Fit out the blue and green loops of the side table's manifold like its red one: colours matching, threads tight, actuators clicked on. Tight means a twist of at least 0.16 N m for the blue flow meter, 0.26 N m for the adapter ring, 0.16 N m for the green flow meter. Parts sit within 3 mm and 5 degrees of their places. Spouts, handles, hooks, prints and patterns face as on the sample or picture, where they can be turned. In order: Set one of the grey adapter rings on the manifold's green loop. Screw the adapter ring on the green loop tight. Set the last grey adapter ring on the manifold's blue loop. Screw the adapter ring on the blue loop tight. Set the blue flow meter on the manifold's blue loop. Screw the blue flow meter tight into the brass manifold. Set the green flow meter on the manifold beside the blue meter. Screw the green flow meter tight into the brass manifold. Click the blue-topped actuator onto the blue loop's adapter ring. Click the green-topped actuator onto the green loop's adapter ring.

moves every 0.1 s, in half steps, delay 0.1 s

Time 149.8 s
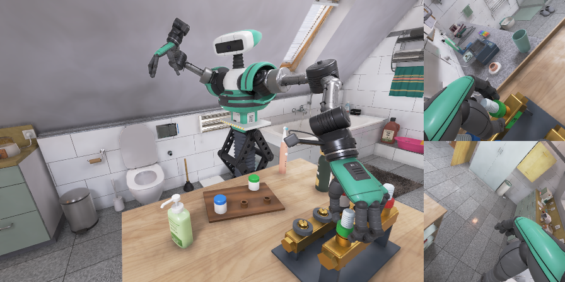C520 R447497491500600500410500456096t515488623i521606624m504606625r487607622l472604602e451479580 L563578331500600500476500597035t515478624i523429625m506428625r490460565l478460558e595511429

L500500500502406500500l501500501
L502502500502414498500e411558475
L500502502502426498500t500499500i500501500m500502500
L497498504502454498500t500501500i500505500m500505500
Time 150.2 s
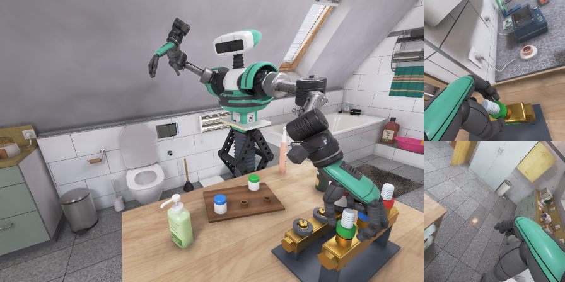C520 R447497490500600500410500455096t515488623i521606624m504606625r487607622l472604602e451479580 L563578331500600500422500562035t515478624i523429625m506428625r490460566l479461559e581523424

L499502506502480500500m500505500
L502500502500496500500i500505500m500505500
Li500505500m500505500
Li500501500m500505500
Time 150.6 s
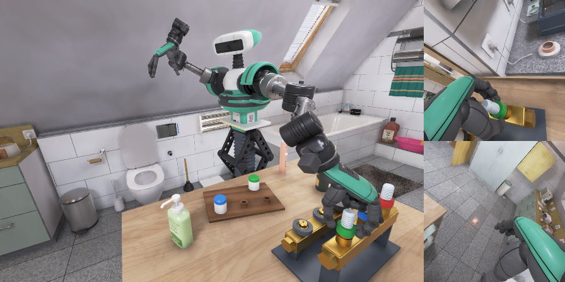C520 R447497490500600500410500455096t515488623i521606624m504606625r487607622l472604602e451479580 L563578331500600500410500544031t515479624i524433625m506433625r490460566l479460559e572525422

Li500499500m500506500
Lt501497500i500502499m500501499
Lt501492499i500505499m500503498r500499498l500500498
Lt501491499i499506499r500500497
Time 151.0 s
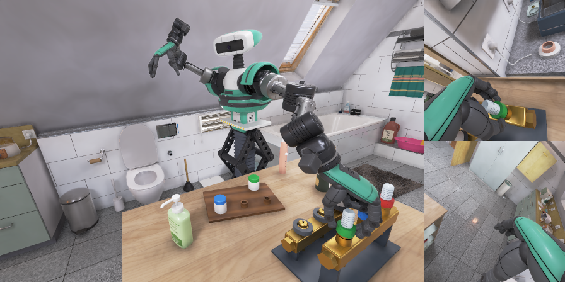C520 R447497490500600500410500455096t515488623i521606624m504606625r487607622l472604602e451479580 L563578331500600500410500545028t515478624i524434625m506436626r490460566l479460559e572525422

L498500502500502500500i499506499m500505498l501500497
L498500500500522500500r500500497
L498500500500548500500r500500497l501500498
L498500500500570500500t500495499l500500498
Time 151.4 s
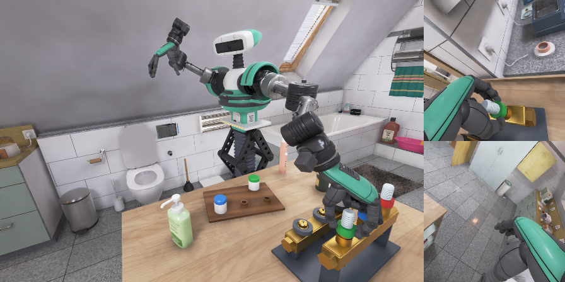C520 R447497490500600500410500455096t515488623i521606624m504606625r487607622l472604602e451479580 L563578331500600500416500554026t515476624i524435626m506436625r491460562l479460556e575525423

L498500502500584500500t501496499i500505499m500504499r500500497l500500498
L498500502500592502500l500500498
L497500504500594502500t500495500r499499498l500499498
L497500504500590502500t500494499i499506498m500505498
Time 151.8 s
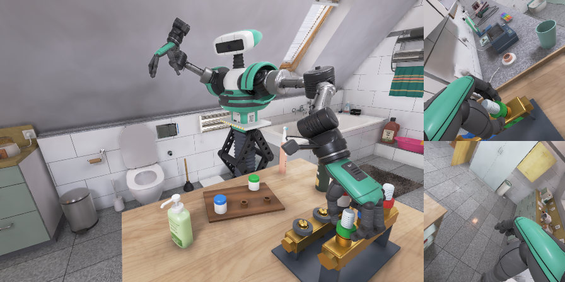C520 R447497490500600500410500455096t515488623i521606624m504606625r487607622l472604602e451479580 L563578330500600500463500593027t515476624i524435626m507435626r491460559l479460554e591514427

L497500504500584500500t500494499i499507498l500499499
L497500504500580500500m499507498r500499499l500499499
L499500504500576500500l500499498
L499500504500572500500t501496499i499506498m500505498r500499499
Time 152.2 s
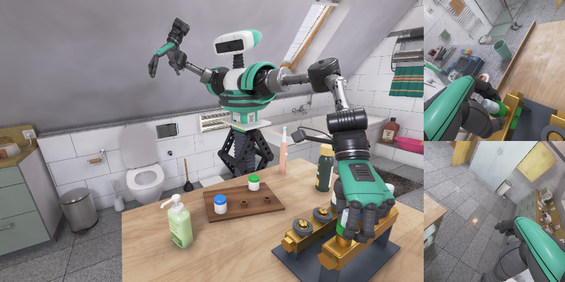C520 R447497490500600500410500456096t515488623i521606624m504606625r487607622l472604602e451479580 L563579331501600500523499597026t515475624i524434626m506435626r490459558l478459552e597509431

L499500504500568500500t500499500i500502500m501502500l500501500
L499500504500564502500t500501500i500499500m501499500r500501501l500501501
L499500504500544502500t500501500i500499500m500499500
Lt500502500i500498500m500498500
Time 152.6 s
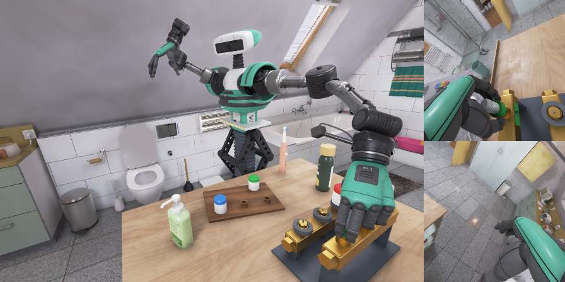C520 R447497490500600500410500455096t515488623i521606624m504606625r487607622l472604602e451479580 L563579331500600500565500576029t515476624i525432626m507433626r490459558l478459552e595514429

L500498502500504500500t500503500i500498500m500498500
Li500497500m500497499
Lt500501500
L500498500500496500500t500499500
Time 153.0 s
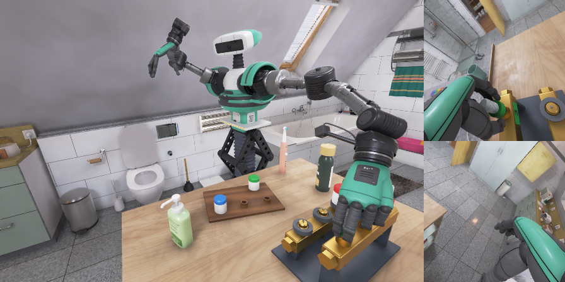C520 R447497491500600500410500455096t515488623i521606624m504606625r487607622l472604602e451479580 L563579331500600500568500574034t514479624i525430626m507430626r490460558l478459552e593515428

L502500500500472500500i500498500m500498500r500500502l500500502
L502500500502444500500t501500500l500500503
L500498500502430500500i499499499r500499504l501501503
L498496502500428500500r500500504l501502504e513480508
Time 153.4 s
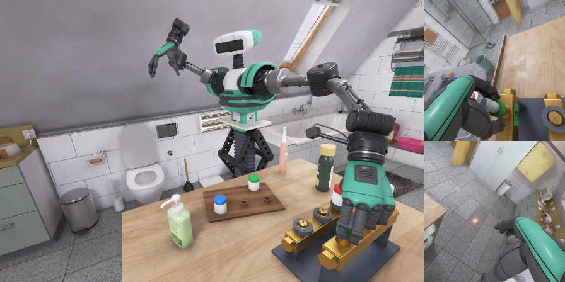C520 R447497490500600500410500455096t515488623i521606624m504606625r487607622l472604602e451479580 L563579331500600501546499589035t515478624i525428626m507428625r490460560l478459554e596512430

L498498502500426500500i499501500r500500504
L498498500500420500500l501501503
L500500498500414500500r500500502
L501500496500412500500r500500502
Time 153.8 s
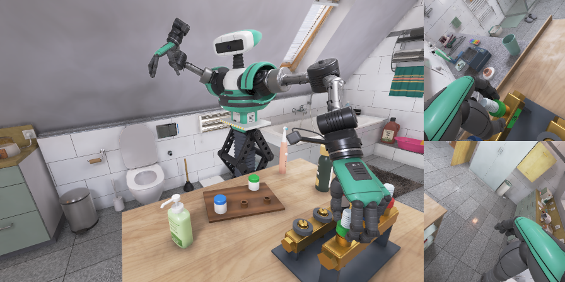C520 R447497491500600500410500456096t515488623i521606624m504606625r487607622l472604602e451479580 L563578331500600501492500600035t515478624i523428626m507428625r490460564l479461558e597509430

L502500498500416500500
L502500500500438500500t500496501i500506500m500505500
L502502502500468500500
Lt500496500i500506500m500505500
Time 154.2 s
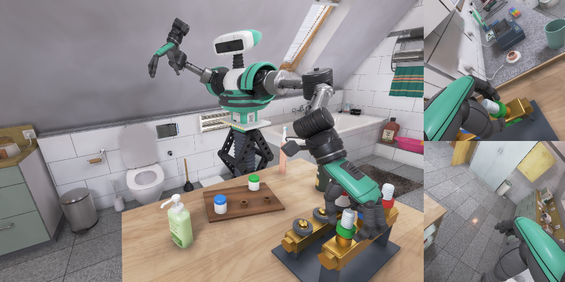C520 R447497490500600500410500455096t515488623i521606624m504606625r487607622l472604602e451479580 L563578331500600499444500583031t515477624i523431626m507430626r490460566l479461559e590516427

L502500502t500494500i500501500m500506500
Lt500499500m500506500
Lt500496499i500504499m500502499
Lt500491498i499507498m499503498r500500498l500499499
Lt500490497i499507498r500500497l500500497
L500500500500518500500t500493499i499505499
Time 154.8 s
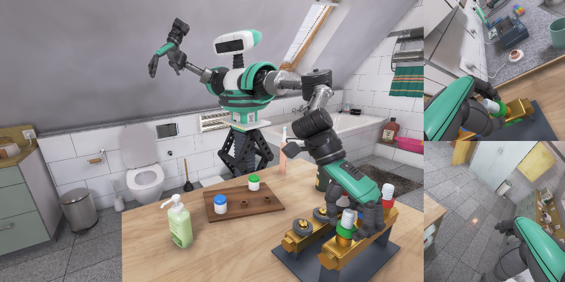C520 R447497490500600500410500455096t515488623i521606624m504606625r487607622l472604602e451479580 L563578331500600500443500582026t516475625i524433626m506434626r490460566l479461559e589517426

L500498500500546500500r500500497l500500497
L500498500500570500500r500500497
L500498502500584500500t500493498i499506499l501499498
L500500502500588500500t500492498r500500497l501499498
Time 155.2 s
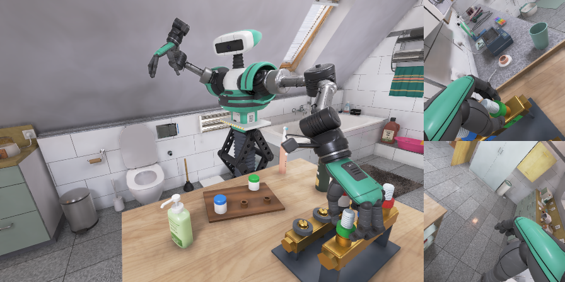C520 R447497490500600500410500455096t515488623i521606624m504606625r487607622l472604602e451479580 L563579331500600500469500595026t515474625i524433626m506434625r490460562l479461555e594512428

L500500502498582500500t500492498i499507498m501504498
L500500500498576502500r500499497l500499498
L502500500500574500500t500494499i499505499m500503499r500500499
L502498500500574500500t500498500i500501500m499501500r500500501l500500501
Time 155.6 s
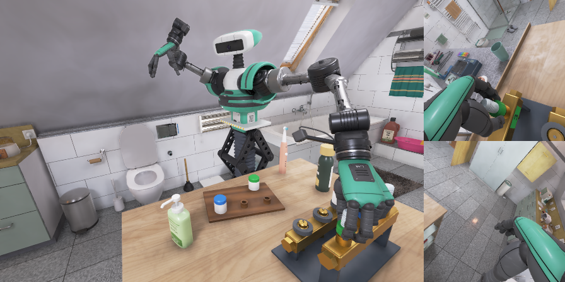C520 R447497490500600500410500455096t515488623i521606624m504606625r487607622l472604602e451479580 L563579331500600500528500596026t515474624i524433626m506433625r491460559l479460553e598510431

L500498500498568500500t500501500i500499500m499499500
L498498502498542502500t500502500i500499500m500499500
L500498502500516502500t500502500i500498500m500498500
Lt500502500i500497500m500497500
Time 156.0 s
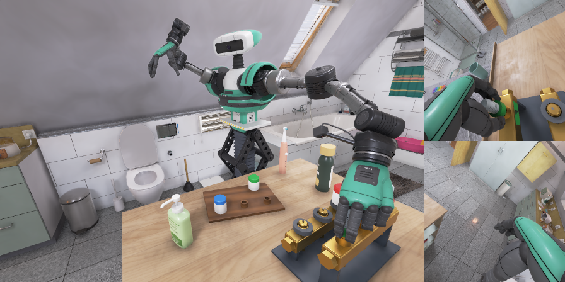C520 R447497490500600500410500455096t515488623i521606624m504606625r487607622l472604602e451479580 L563579331500600500566500575029t516475625i524432626m505432625r491460560l479460554e594515428

Lt500503500i500496500m500496500
hold
L498500500500496500500r500500502l500501502
L500500500500472500500r499500504l500502503
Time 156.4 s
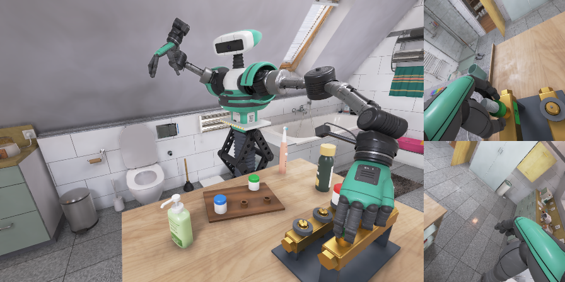C520 R447497491500600500410500455096t515488623i521606624m504606625r487607622l472604602e451479580 L563579331500600500567500574035t515478625i524428626m506428625r491460560l479460554e593515428

L502500500500448498500i500501500m501500500
L500498502500434500500i500501499r500499503l501501502
L498498502500430502500r500500502l501500502
L498498500500428502500r500500502e502486502
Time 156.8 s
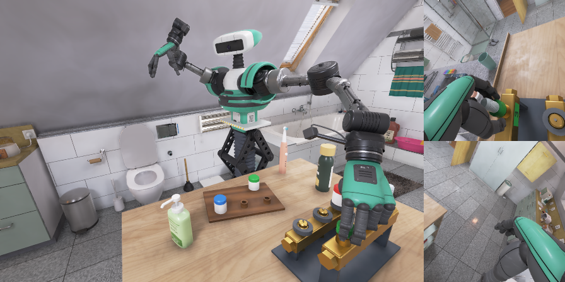C520 R447497490500600500410500455096t515488623i521606624m504606625r487607622l472604602e451479580 L563579331501600500541499591036t515479625i524428626m506428625r490460564l479462557e597511430

L498498500502422500500
L498500498502416500500r500500501l500499501
L500500498500410500500
L502500498500406500500
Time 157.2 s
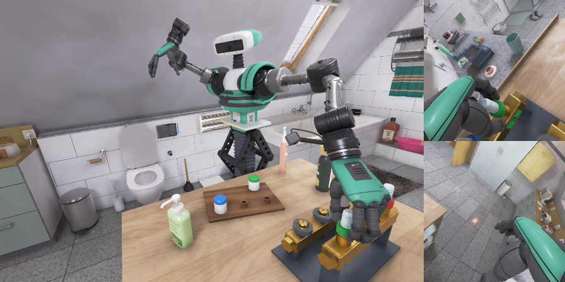C520 R447497491500600500410500456096t515488623i521606624m504606625r487607622l472604602e451479580 L563578331500600500486499599036t515479625i524428625m507428625r490460566l479462559e596510430

L502500500500402500500
L502502500502404500500
L502502500502414498500
L500504502502430498500t500496500i500502500m500503500
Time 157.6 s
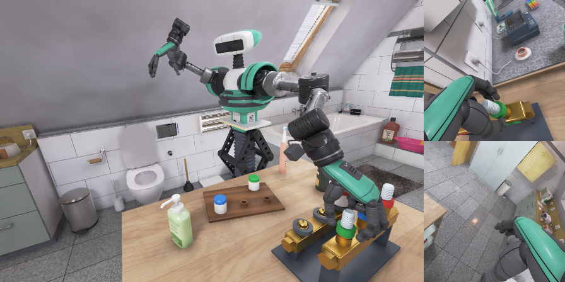C520 R447497491500600500410500455096t515488623i521606624m504606625r487607622l472604602e451479580 L563578330499600499427500568036t515479625i524428625m507428625r490460566l479461559e584521424

L497504506502458498500t500499500i500504500m500505500
Li500504500m500505500
Li500504500m500505500
L502498502500500500500i500504500m500505500
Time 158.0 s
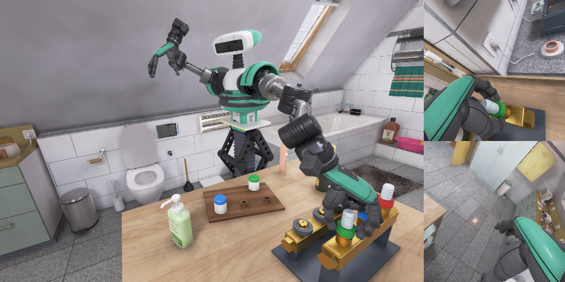C520 R447497490500600500410500455096t515488623i521606624m504606625r487607622l472604602e451479580 L563578331500600500408500540031t515477625i524432625m507432625r490460566l479461559e569527422

Li500504500m500506500
L498500500t500497499i499500500m500501499
Lt500493498i499501499m500502498r500500499l500500499
L498500502500504500500t500490498i499503499m499503498r500500497l500500497
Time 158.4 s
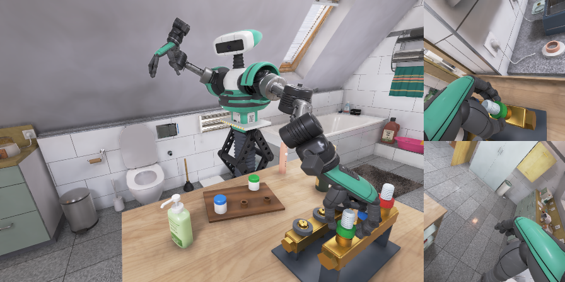C520 R447497490500600500410500455096t515488623i521606624m504606625r487607622l472604602e451479580 L563578331500600500408500540028t515478625i524434625m507436626r490460566l479461559e569527422

L500500500500524500500m499505498l501500497
L500498498500548500500t501493499r500500497
L502498500500570500500r500500497l501499498
L500498502500582502500i500504499l500500498
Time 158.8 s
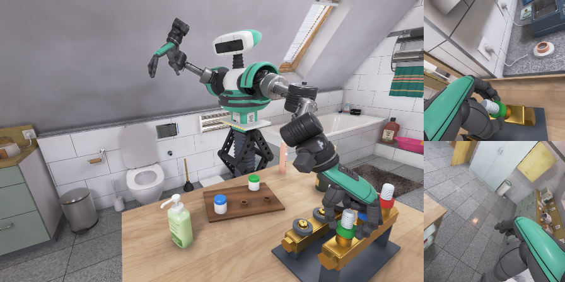C520 R447497490500600500410500455096t515488623i521606624m504606625r487607622l472604602e451479580 L563579331501600500417501555026t515475624i523434625m506435625r490460563l479461556e577525423

L500498502500586502500r500500497l500500498
L498498502500584502500t499493499r500500497l500500498e555442523
L498498502500576500500
L498498502500562502500t497494499i499505499m501503499r500499497l500499498
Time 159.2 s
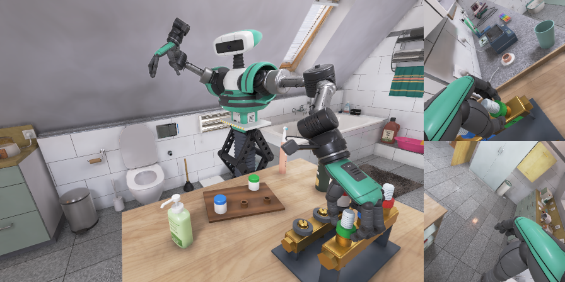C520 R447497490500600500410500455096t515488623i521606624m504606625r487607622l472604602e451479580 L563579331501600500463500593026t517475624i524433625m505436625r490460560l479460554e593512428

L498496500498538502500
hold
hold
Lr499499499l500499499
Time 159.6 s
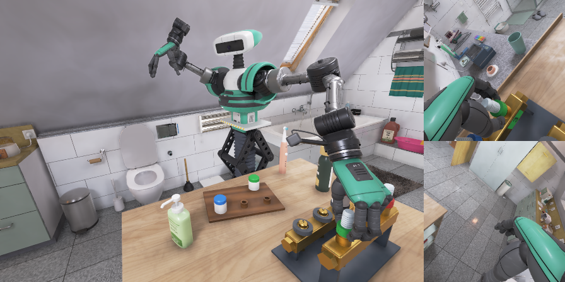C520 R447497490500600500410500455096t515488623i521606624m504606625r487607622l472604602e451479580 L564579331500600499492501600026t515475624i524433625m506436625r490459557l479460552e596509430

Lt499492498i499507498m500504499
L496498501t500486496i499510497m500506498r499498499
L496498501502502500500t500485496m500507498
L496498501500516500500t501486496
L496498501500530500500i499510497
L496498501500538500500
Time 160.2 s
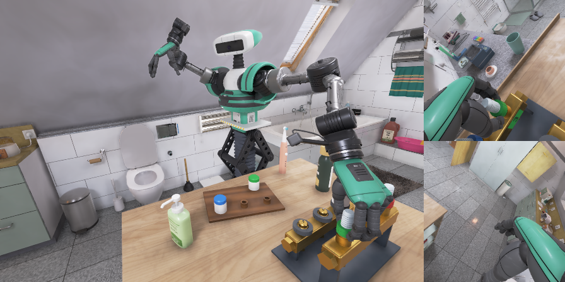C520 R447497490500600500410500455096t515488623i521606624m504606625r487607622l472604602e451479580 L564579331500600500497500600024t515474624i524433625m506437625r490457556l478458551e597508430

L494498501500538500500t499486496
L494498501500524502500
L493498503500510502500
hold
